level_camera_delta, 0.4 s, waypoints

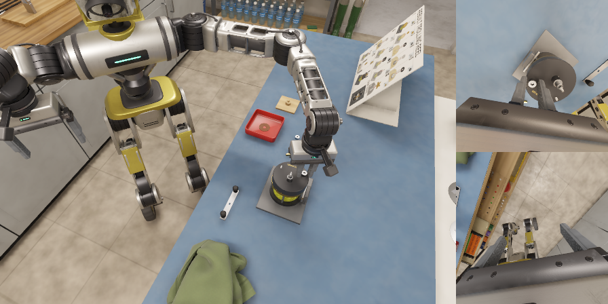R -408 484 397, 0 100 0, -93 0 -36, 110. L 207 673 437, 0 100 0, -100 0 -2, 22. Base. Camera 793, -2 79 61, 100 2 0

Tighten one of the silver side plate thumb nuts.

R500500500 L500500500500395500500 B500500500
